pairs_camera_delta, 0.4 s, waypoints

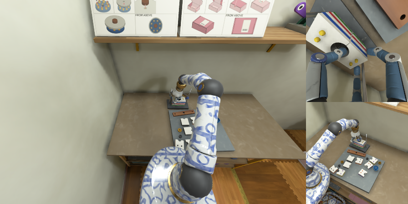R 196 -20 940, -10 56 82, -95 21 -25, 55, tips 0 -36 146, 30 17 146, -30 18 147. Base. Camera 776, 0 -66 -75

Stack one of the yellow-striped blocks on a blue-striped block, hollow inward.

position x=+17 y=-75 z=-88 grip=-1 thumb thumb_x=+0 thumb_y=+0 thumb_z=+0 index index_x=+0 index_y=+0 index_z=+0 middle middle_x=+0 middle_y=+0 middle_z=+0 | base forward=+0 left=+0 turn_left=+0.0
